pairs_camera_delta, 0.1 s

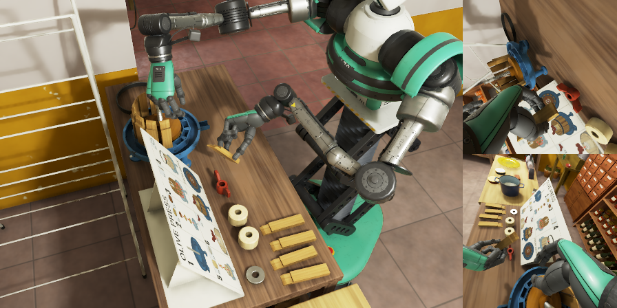R -136 -126 1138, 28 50 82, -18 87 -46, 23, tips 15 28 124, 24 66 126, 7 66 125, -10 41 66, -21 39 59. L -3 -1 1191, -40 90 -18, 77 22 -61, 24, tips 15 -27 125, 24 -66 126, 6 -66 125, -10 -42 56, -22 -42 51. Base. Camera 1018, 2 -67 -74

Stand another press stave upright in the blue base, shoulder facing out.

R: position x=+32 y=+37 z=-28 rotation rx=+4.3 ry=+9.1 rz=+3.4 grip=-1 thumb thumb_x=+0 thumb_y=+0 thumb_z=+0 index index_x=+0 index_y=+1 index_z=+0 middle middle_x=+0 middle_y=+0 middle_z=+0 ring ring_x=+0 ring_y=-1 ring_z=+1 little little_x=+0 little_y=+0 little_z=+0 | L: position x=-8 y=-6 z=-1 rotation rx=-2.9 ry=-2.2 rz=+0.6 grip=-14 thumb thumb_x=+1 thumb_y=-9 thumb_z=-2 index index_x=-2 index_y=+5 index_z=-1 middle middle_x=+0 middle_y=+4 middle_z=-1 ring ring_x=+0 ring_y=+0 ring_z=+0 little little_x=+0 little_y=+0 little_z=+0 | base forward=+0 left=+0 turn_left=+0.0
